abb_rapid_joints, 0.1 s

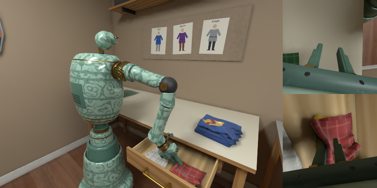R joints 33 86 -122 100 -7 -64 122, 95 -629 719, 28 -57 -77, 9 -78 61, 17. L joints 58 67 -50 122 129 -113 -19, 378 272 982, -8 -24 -97, -95 30 0, 35. Torso joints 334. Base. Camera -505 -884 1320, 72 63 -29, 66 -75 -1
T_ROB_R: MoveAbsJ [32.6,86.0,-121.9,100.5,-7.2,-64.2,122.4], vmax, fine, tool0;
T_ROB_R: g_MoveTo 17.3;
T_ROB_L: MoveAbsJ [58.2,66.8,-50.3,122.3,128.9,-112.9,-19.4], vmax, fine, tool0;
T_ROB_L: g_MoveTo 34.8;
Set_torso [333.7];
Set_base [0.0,0.0,0.0];

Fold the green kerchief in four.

T_ROB_R: MoveAbsJ [32.2,85.9,-121.7,102.8,-5.7,-67.1,122.3], vmax, fine, tool0;
Set_base [0.0,0.2,0.0];
